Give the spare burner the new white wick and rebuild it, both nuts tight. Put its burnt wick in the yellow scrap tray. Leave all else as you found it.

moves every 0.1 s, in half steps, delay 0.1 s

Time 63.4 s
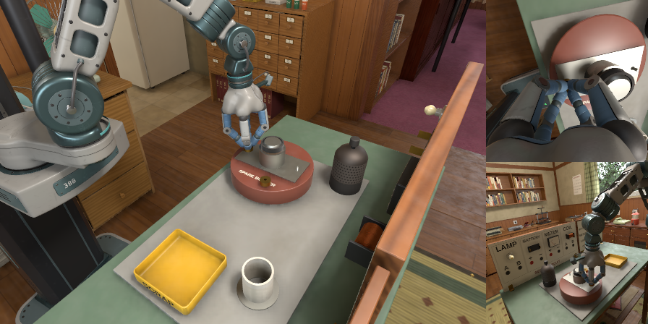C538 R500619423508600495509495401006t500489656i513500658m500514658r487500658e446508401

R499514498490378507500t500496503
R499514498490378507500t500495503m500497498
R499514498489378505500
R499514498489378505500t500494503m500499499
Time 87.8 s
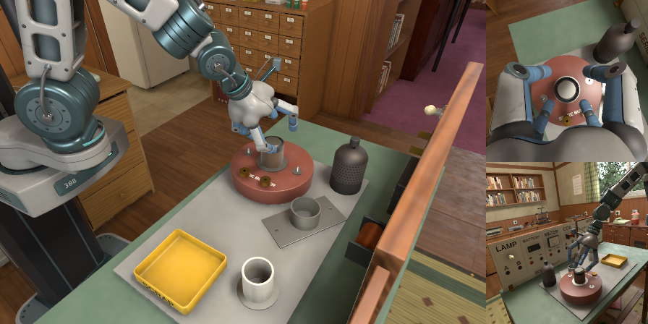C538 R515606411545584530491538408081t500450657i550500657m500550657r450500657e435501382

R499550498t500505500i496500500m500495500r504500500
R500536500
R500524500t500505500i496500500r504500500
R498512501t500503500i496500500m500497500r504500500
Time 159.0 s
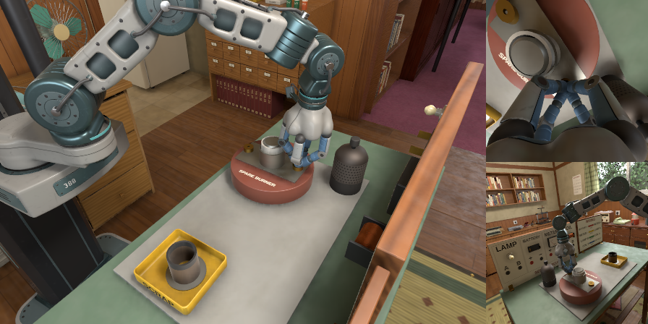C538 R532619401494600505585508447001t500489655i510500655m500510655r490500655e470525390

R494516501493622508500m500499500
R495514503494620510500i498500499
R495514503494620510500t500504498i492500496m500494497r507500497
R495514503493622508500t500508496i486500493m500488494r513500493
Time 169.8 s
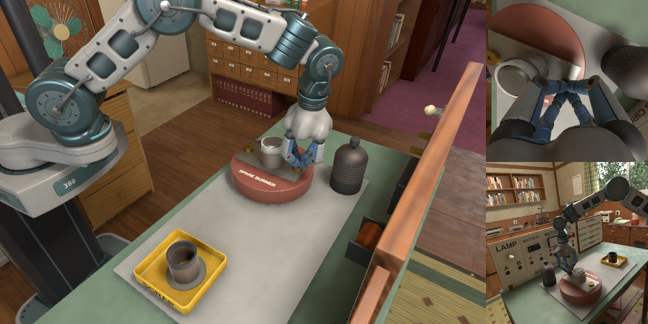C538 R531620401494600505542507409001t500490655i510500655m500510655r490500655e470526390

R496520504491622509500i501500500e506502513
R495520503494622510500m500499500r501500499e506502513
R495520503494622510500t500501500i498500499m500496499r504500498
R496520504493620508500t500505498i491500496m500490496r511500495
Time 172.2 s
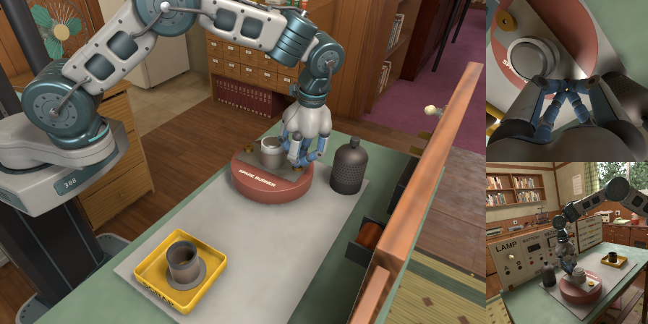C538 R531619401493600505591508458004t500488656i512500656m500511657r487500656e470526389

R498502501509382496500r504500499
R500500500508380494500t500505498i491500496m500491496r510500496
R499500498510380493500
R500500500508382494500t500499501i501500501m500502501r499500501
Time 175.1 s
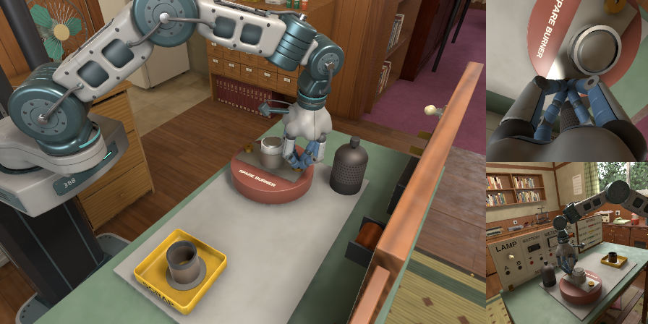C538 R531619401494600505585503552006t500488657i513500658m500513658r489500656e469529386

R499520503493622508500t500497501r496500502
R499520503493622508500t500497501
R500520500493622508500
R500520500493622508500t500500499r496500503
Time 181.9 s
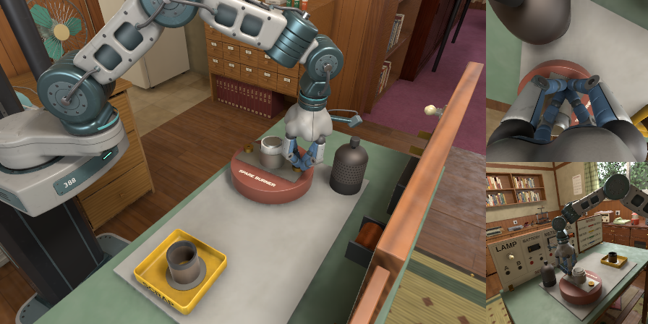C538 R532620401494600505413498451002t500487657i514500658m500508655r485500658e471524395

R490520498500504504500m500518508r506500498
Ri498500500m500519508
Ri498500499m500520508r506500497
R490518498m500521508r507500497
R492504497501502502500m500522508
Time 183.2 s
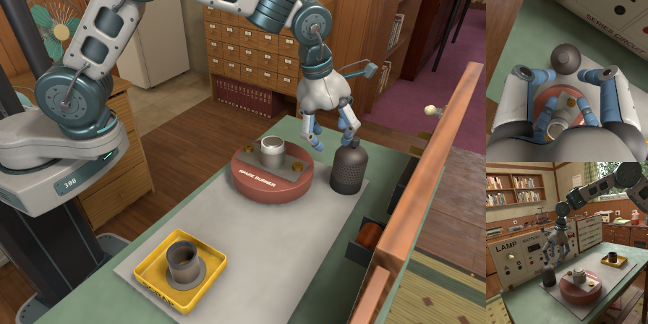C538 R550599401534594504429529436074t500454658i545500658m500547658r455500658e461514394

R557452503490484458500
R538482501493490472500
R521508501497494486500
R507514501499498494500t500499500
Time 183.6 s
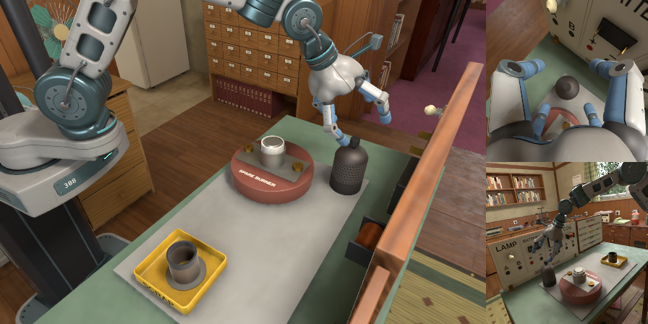C538 R561591402556583503445540427110t500435658i565500658m500565657r435500657e457511394

hold
hold
hold
hold
R502512499500500504500
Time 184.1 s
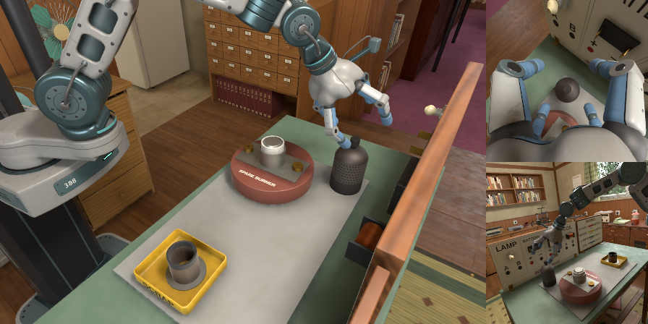C538 R561592402558582503446541426111t500435658i565500658m500565657r435500657e457511394

R503528501500500509500
R504546500498500514500
R503556501497500517500
R503562501499500516500
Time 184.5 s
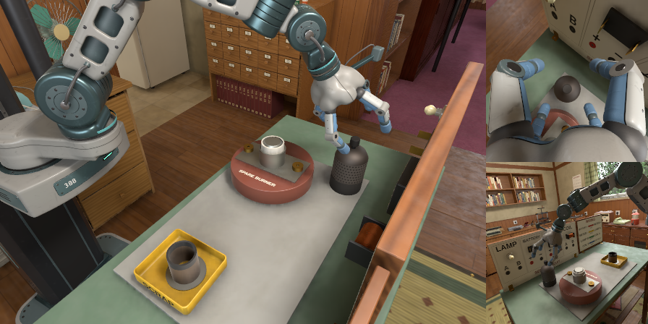C538 R562598402552585503444537426111t500435658i565500658m500565657r435500657e461514395

R503564501500500513500
R502564499
R500564500
R500560500500500500500
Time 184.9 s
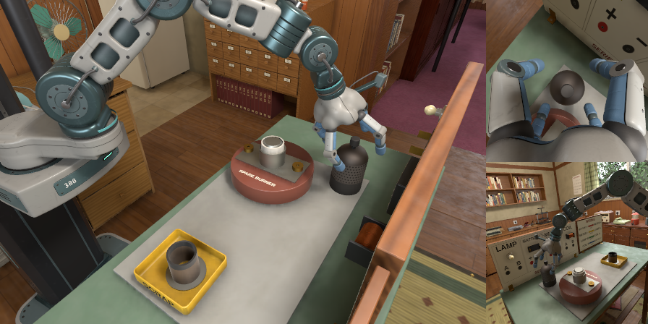C538 R562612402544590502440531426111t500435658i565500658m500565657r435500657e469522396

R499552498t500505500i494500500m500494500r506500500
R499540498t500511500i488500500m500489500r511500500
R500528500t500506500i495500500m500495500r505500500
R500514500t500508499i487500499m500486499r514500499
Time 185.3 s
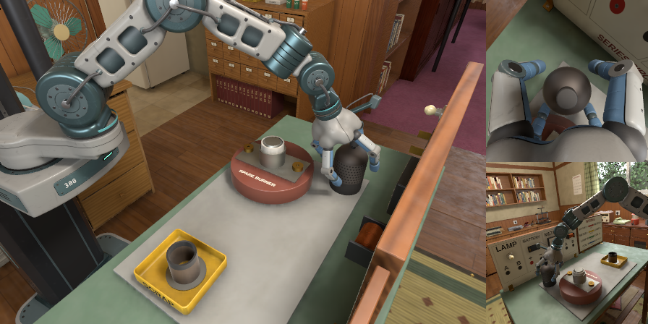C538 R562623402544590502440531426101t500440658i560500658m500560657r440500657e472527396

Rt500504500i496500500m500496500r504500500
Rt500512498i482500497m500483497r518500497
Rt500504500i496500500m500496500r504500500
Rt500505501i501500501m500501501r499500501
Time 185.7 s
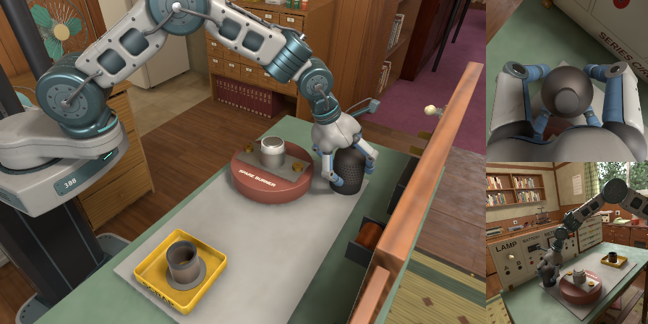C538 R562625402544590502440531426082t500449657i550500657m500550657r451500657e473527396

Rt500511498i483500497m500484497r517500497
Rt500523493i463500488m500464488r536500488
Rt500532488i450500477m500451478r549500478
hold
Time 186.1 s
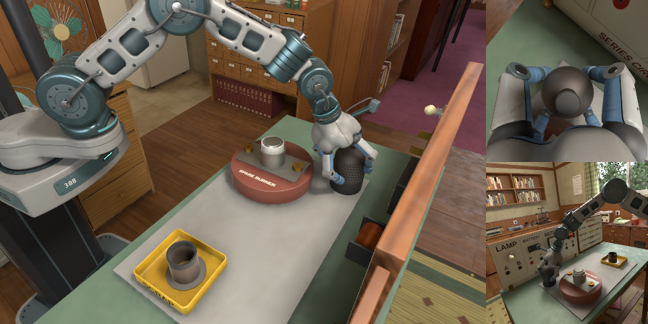C538 R562625402544590502440531426076t500453657i548500657m500547657r453500657e473527396

Rr547500478
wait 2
R498486501
R496468500
R486440503499498498500
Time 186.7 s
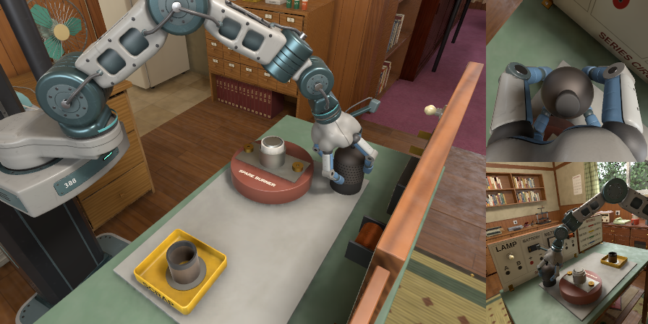C538 R562624402543590502440531426075t500453656i547500657m500547657r454500657e472527396

R470424506500496500500
R445422512500496500500
R427430514500494500500
R416434515500494500500
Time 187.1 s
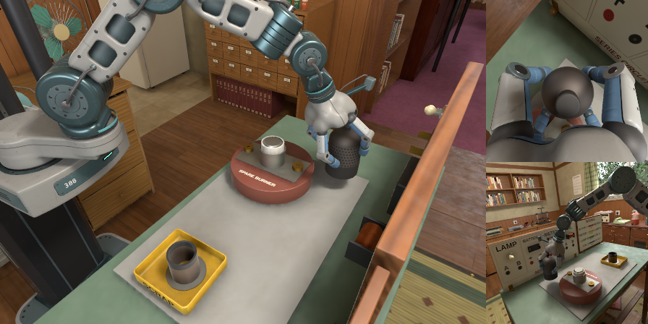C538 R555610403544590503442531425075t500453656i547500657m500547657r454500657e464517396

R414434516500494500500
R414436516501494502500
R413436519501492502500
R415436518499492503500
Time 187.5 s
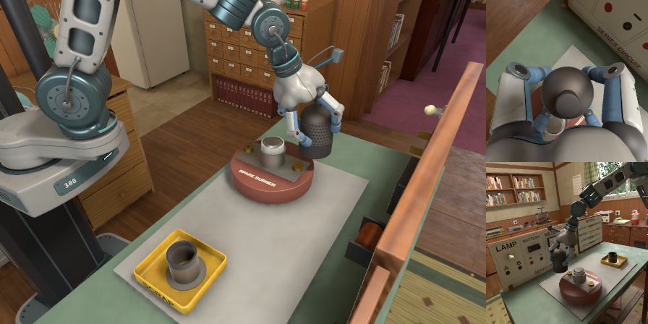C538 R537597407544590505446532422075t500453656i547500657m500547657r454500657e445504395

R415442518499494503500
R423470516500494500500
R436502514500494500500i452501478r547501478
R462524508t500530490i452501478r547501478e482498491
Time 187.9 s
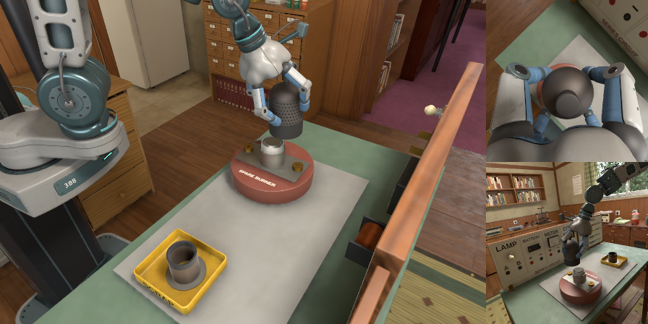C538 R520586411544589507450531420075t500453656i547500657m500547657r454500657e426499393

R487528504i452501478r547501478
R497520499i452501478r547501478
Ri452502478r547502478
Ri452502478r547502478
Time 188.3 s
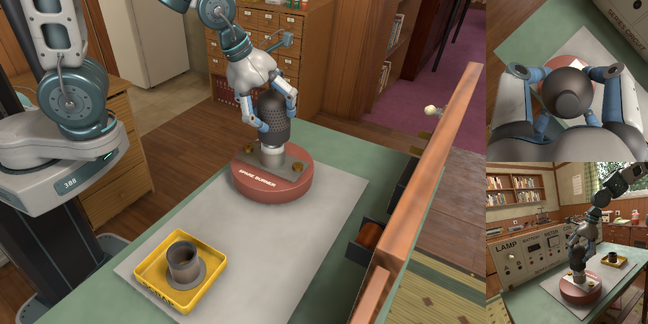C538 R515592412543590508451531419075t500453657i547500657m500547657r454500657e425498392

Ri452502478r547502478
Ri452502478r547502478
Ri452502478r547502478
Ri452502478r547502478
Ri452502478r547502478
R498500501i452502478r547502478
R498508501499500503500i452502478r547502478
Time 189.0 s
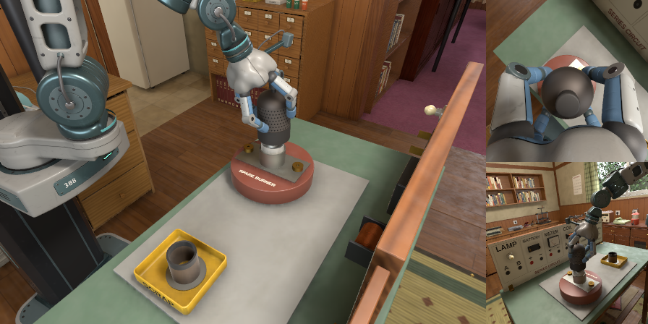C538 R515592412543590508451531419075t500453657i547500657m500547657r454500657e425498392

R500520500498500505500i452502478r547502478
R502532499i452502478r547502478
R500536500i452502478r547502478
R497532499i452502478r547502478
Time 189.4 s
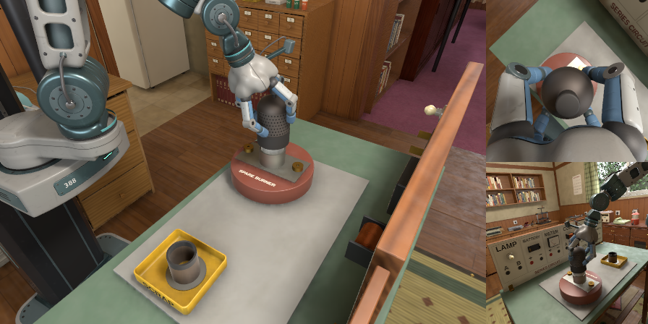C538 R515596412541591507450529419075t500453657i547500657m500547657r454500657e428499393

R498526501i452502478m501452478r547502478
R498520501i452502478m501452477r547502478
R498514501t500529490i452503478m501452477r547503478
R497506499i452503478m501452477r547503478
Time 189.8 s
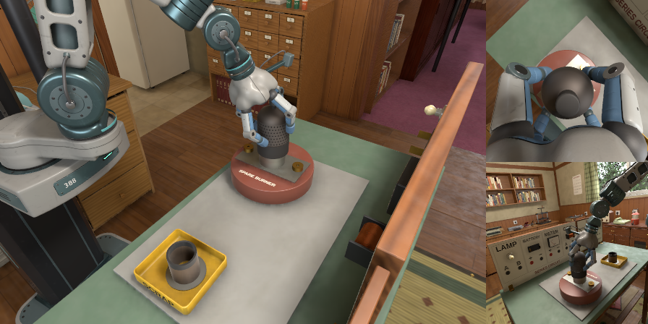C538 R515602412541591507450529419075t500453657i547500657m500547657r454500657e432500394

Ri452503478m501452477r547503478
R500500500i452503478m501452477r547503478
R500500500i452503478m501452477r547503478
Ri452503478m501452477r547503478
Ri452503478m501452477r547503478
Rt500523494i462502486m501462486r537502486
Rt500508498i486501497m500487497r513501497
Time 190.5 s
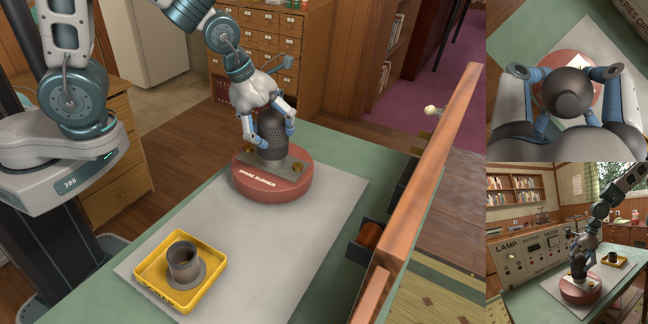C538 R515603412541591507450529419076t500453657i548500657m500547657r453500657e432500394

Rt500499500i501500500m500501500r499500500
Rt500497500i503500500m500503500r497500500
R500496500t500496500i504500500m500505500r495500500
R500482500t500485500i515500500m500516500r484500500
R500460500t500485500i515500500m500514500
R497434499t500491500i510500500m500509500r490500500
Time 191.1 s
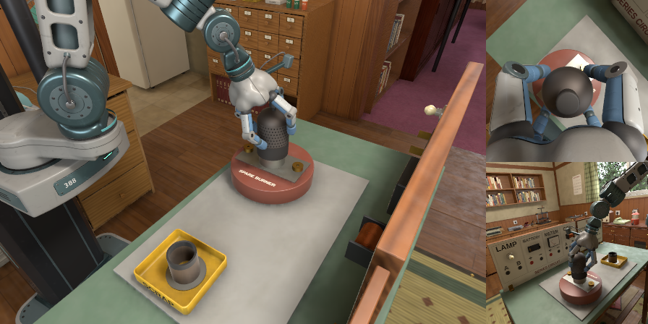C538 R515602412541591507450529419090t500445657i554500657m500554657r446500657e431499394

R492414497t500497501i504500500m500504500r496500500
R468406494t500490501i511500500m500512500r488500500
R445408489501500502500m500511500r489500500
R436412487
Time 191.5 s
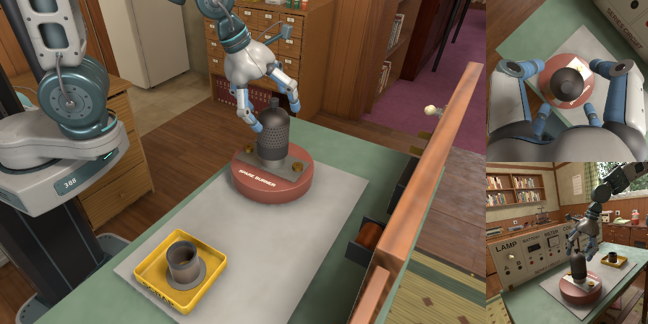C538 R512585411542591507450529419114t500433658i567500658m500566658r434500657e419498391

R438422488
R453440492
R469460496
R485482496
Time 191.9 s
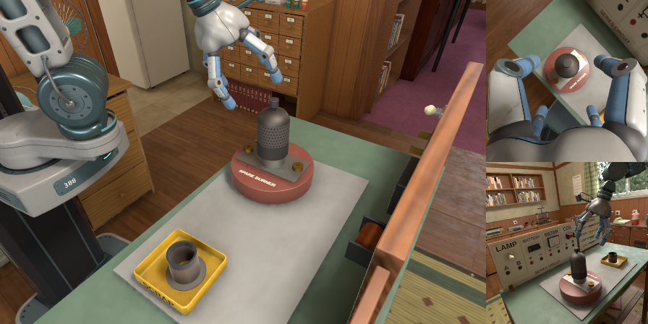C538 R499568409542591508450530419129t500426658i574500657m500574657r426500657e403500387

hold
hold
hold
hold
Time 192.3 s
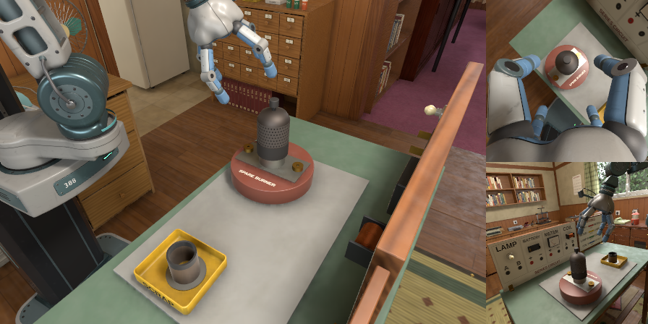C538 R497566408541591508450529419129t500426658i574500657m500574657r426500657e401500386

hold
hold
hold
hold
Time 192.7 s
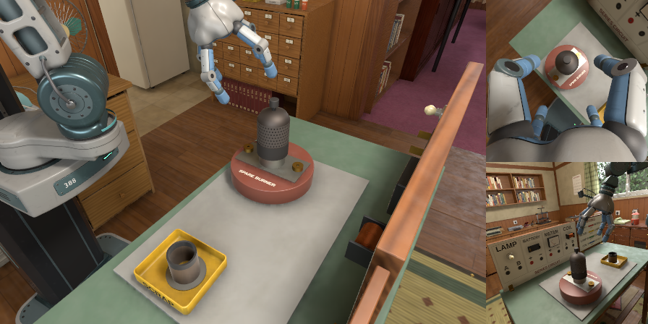C538 R497566408541591508450529419129t500426658i574500657m500574657r426500657e401500386

hold
hold
hold
hold
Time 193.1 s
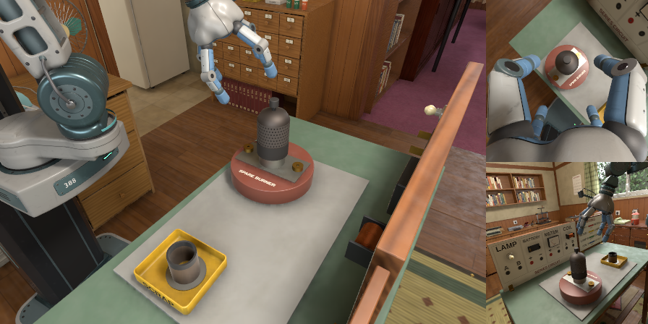C538 R497566409541591508450529419129t500426658i574500657m500574657r426500657e401500386

done
